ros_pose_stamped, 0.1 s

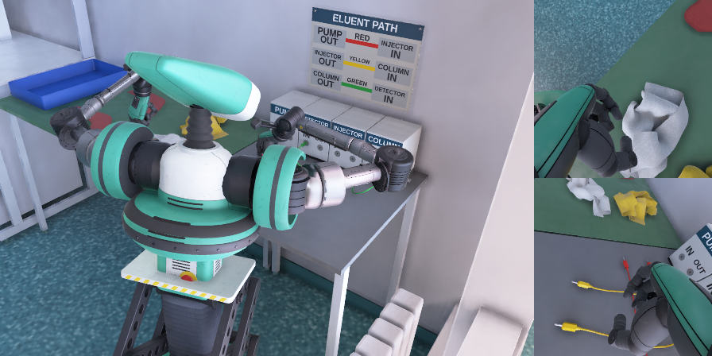R 454 -41 917, -12 14 -98, 80 60 -2, 14, tips 17 26 106, 17 67 108, 6 43 75, -10 40 66, -21 39 60. L 584 436 936, 57 -18 -80, 65 -49 58, 14, tips 17 -27 107, 17 -68 108, 7 -44 74, -10 -41 66, -21 -39 60. Base. Camera -823 -428 1677, 82 24 -52, 29 -96 2
right_pose: {position: {x: 0.4541, y: -0.0415, z: 0.9169}, orientation: {x: -0.446, y: -0.890, z: -0.035, w: 0.087}}
right_gripper: {position: 0.0141}
right_thumb: {thumb_x: 0.0172, thumb_y: 0.0262, thumb_z: 0.1059}
right_index: {index_x: 0.0173, index_y: 0.0673, index_z: 0.1082}
right_middle: {middle_x: 0.0061, middle_y: 0.0432, middle_z: 0.0746}
right_ring: {ring_x: -0.0098, ring_y: 0.0401, ring_z: 0.0663}
right_little: {little_x: -0.0209, little_y: 0.0389, little_z: 0.0597}
left_pose: {position: {x: 0.5837, y: 0.4363, z: 0.9362}, orientation: {x: 0.835, y: 0.450, z: 0.222, w: 0.227}}
left_gripper: {position: 0.0141}
left_thumb: {thumb_x: 0.0170, thumb_y: -0.0266, thumb_z: 0.1067}
left_index: {index_x: 0.0173, index_y: -0.0676, index_z: 0.1080}
left_middle: {middle_x: 0.0066, middle_y: -0.0439, middle_z: 0.0740}
left_ring: {ring_x: -0.0099, ring_y: -0.0407, ring_z: 0.0661}
left_little: {little_x: -0.0210, little_y: -0.0392, little_z: 0.0598}
base: {forward: 0.0000, left: 0.0000, turn_left: 0.000}

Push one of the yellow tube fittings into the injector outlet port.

right_pose: {position: {x: 0.4619, y: -0.0051, z: 0.8710}, orientation: {x: -0.380, y: -0.918, z: -0.042, w: 0.106}}
right_gripper: {position: 0.0142}
right_index: {index_x: 0.0172, index_y: 0.0674, index_z: 0.1082}
right_middle: {middle_x: 0.0061, middle_y: 0.0432, middle_z: 0.0747}
right_ring: {ring_x: -0.0100, ring_y: 0.0408, ring_z: 0.0663}
right_little: {little_x: -0.0206, little_y: 0.0388, little_z: 0.0598}
left_pose: {position: {x: 0.5837, y: 0.4363, z: 0.9362}, orientation: {x: 0.835, y: 0.449, z: 0.222, w: 0.227}}
left_gripper: {position: 0.0139}
left_thumb: {thumb_x: 0.0168, thumb_y: -0.0268, thumb_z: 0.1069}
left_index: {index_x: 0.0171, index_y: -0.0684, index_z: 0.1077}
left_middle: {middle_x: 0.0066, middle_y: -0.0439, middle_z: 0.0742}
left_little: {little_x: -0.0216, little_y: -0.0393, little_z: 0.0593}
